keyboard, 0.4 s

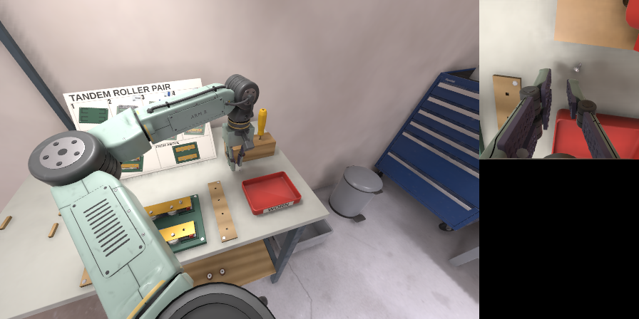R -14 425 449, -7 100 0, 91 7 40, 18. Base. Head -18 43. Camera 486, 0 68 74, 100 0 0

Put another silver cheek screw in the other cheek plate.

> d12 f9 w8 k1 e29 l3
